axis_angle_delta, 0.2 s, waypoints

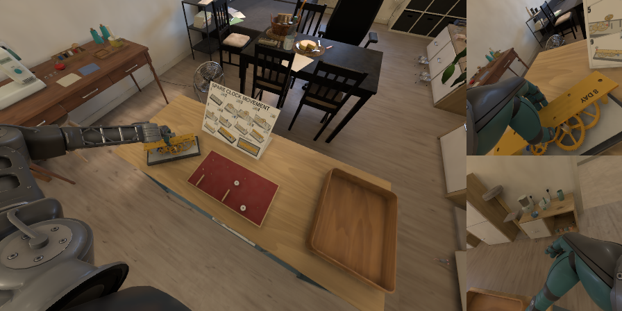R 254 -553 293, 78 25 -57, 9 -95 -29, 96, tips 15 -12 123, 21 106 124, 4 106 125, -13 107 122. L 420 615 107, 0 0 -100, -64 -77 0, 42, tips 16 -23 124, 24 -80 126, 6 -80 126, -10 -43 56. Base. Head 36 59. Camera 215 40 786, 42 31 -85, 59 -81 0

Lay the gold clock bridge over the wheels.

right position: 0.0 0.0 0.0
left position: 0.1 0.1 0.1; rotation: 0.47 0.00 -0.88 0.2; gripper: 2.7; thumb: 0.3 -2.8 -0.9; index: -0.1 1.5 -0.2; middle: -0.1 1.5 -0.4; ring: 0.0 0.0 0.0
head: -0.1 0.0
